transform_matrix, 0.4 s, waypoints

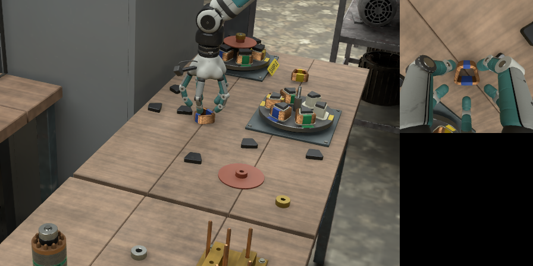R 692 60 917, 0 0 -100, 0 -100 0, 69, tips 0 -43 147, 40 -13 146, 25 34 146, -25 35 146, -41 -13 147. Base. Camera 219 1644 1707, 26 -84 -47, -94 -32 6
matrix: 1.000 0.002 -0.003 0.692 0.002 -1.000 0.001 0.060 -0.003 -0.001 -1.000 0.917; gripper: 0.069; thumb: 0.000 -0.043 0.147; index: 0.040 -0.013 0.146; middle: 0.025 0.034 0.146; ring: -0.025 0.035 0.146; little: -0.041 -0.013 0.147
base: 0.000 0.000 0.000

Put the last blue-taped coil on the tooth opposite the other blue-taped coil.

matrix: 1.000 0.009 0.000 0.694 0.009 -1.000 0.002 0.061 0.000 -0.002 -1.000 0.897; index: 0.041 -0.013 0.146; middle: 0.026 0.035 0.146; little: -0.041 -0.013 0.146
